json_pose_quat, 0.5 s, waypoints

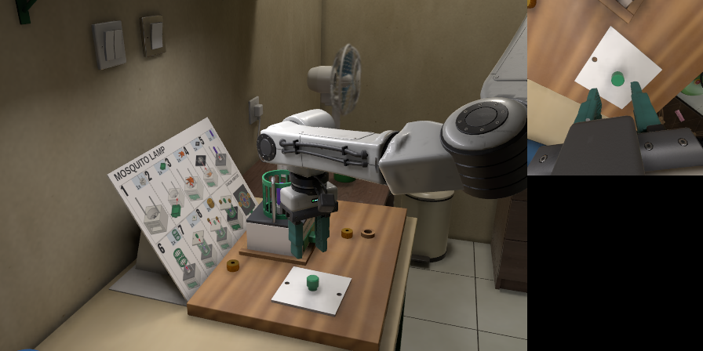R 732 -47 884, -1 0 -100, -93 -36 1, 42. Base. Camera 857 765 1359, -5 -93 -37, -100 6 -3
{"arm": {"position": [0.732, -0.047, 0.884], "rotation": [0.003, 0.824, -0.566, -0.001], "gripper": 0.042}, "base": [0.000, 0.000, 0.000]}

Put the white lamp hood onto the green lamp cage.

{"arm": {"position": [0.725, -0.040, 0.821], "rotation": [0.000, 0.826, -0.564, -0.003]}}
